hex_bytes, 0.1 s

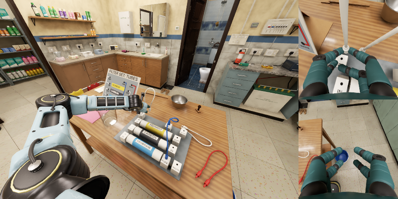R 594 258 72, 41 74 53, 79 0 -61, 26, tips 18 -21 131, 19 21 131, -19 21 131, -19 -20 131. L -36 471 559, 20 75 63, 95 0 -30, 7, tips 19 6 131, 19 -17 131, -19 -35 132, -19 -16 115. Base. Head 37 34. Camera 570, 0 57 82, 100 0 0

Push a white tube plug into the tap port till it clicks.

800800800800800800C548008008008008008008008008008008008007DF79C7F47DF8287E6FFD800800800800800800800800800800800800800800800800800
